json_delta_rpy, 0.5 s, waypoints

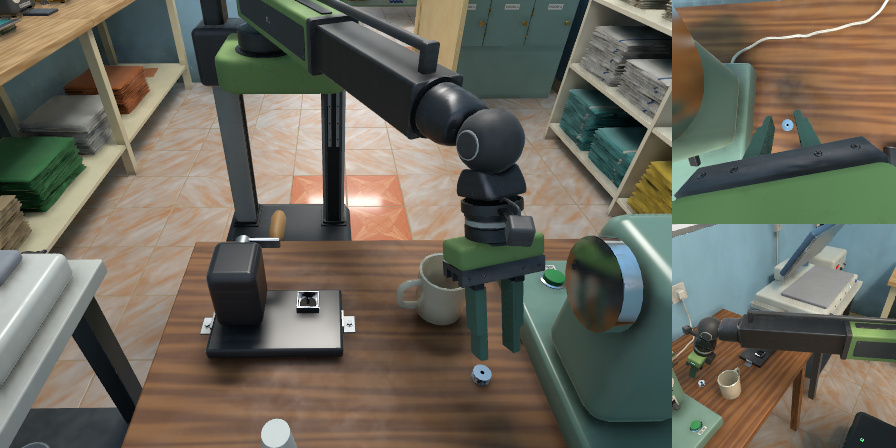R 877 372 85, 42 11 -90, 25 -97 0, 34. Camera 1205 163 548, -78 1 -63, 1 100 0

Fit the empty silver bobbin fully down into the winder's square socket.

{"arm": {"position": {"x": -0.5, "y": 0.0, "z": -58.2}, "rotation": {"roll": 0.2, "pitch": -0.9, "yaw": 0.0}}}
